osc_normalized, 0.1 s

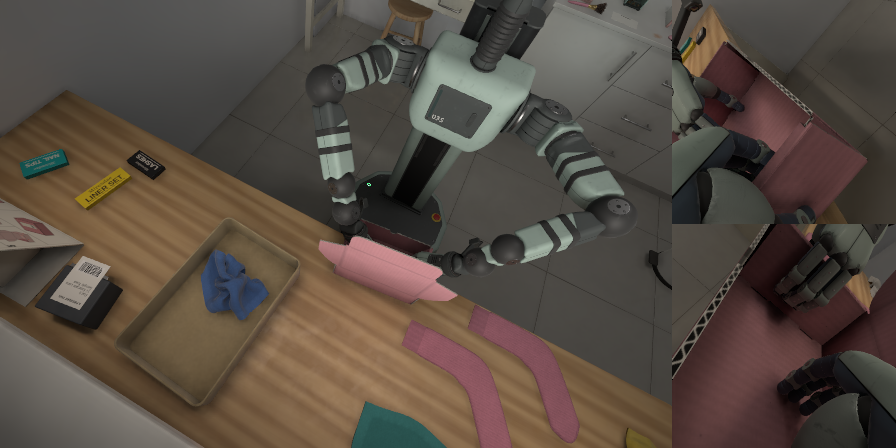R 516 -38 755, 0 1 -100, 25 97 1, 62, tips 13 3 104, 17 76 105, 3 80 106, -11 76 102. L 474 116 772, 0 7 -100, -8 99 7, 23, tips 13 -27 103, 17 -62 105, 3 -62 105, -10 -65 102. Base. Camera 915 -48 1664, -44 -11 -89, -45 88 11

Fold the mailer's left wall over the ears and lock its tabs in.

[0.000, 0.000, 0.000, 0.000, 0.000, 0.000, -0.54, 0.000, 0.000, 0.000, 0.000, 0.000, 0.000, 0.000, -0.006, -0.002, 0.000, 0.000, 0.000, 0.000, 0.000, 0.000, 0.000, 0.000, 0.000, 0.84, 0.000, -0.009, -0.003, 0.000, 0.010, -0.002, 0.000, 0.008, -0.002, 0.000, 0.000, 0.000, 0.000, 0.000, 0.000]
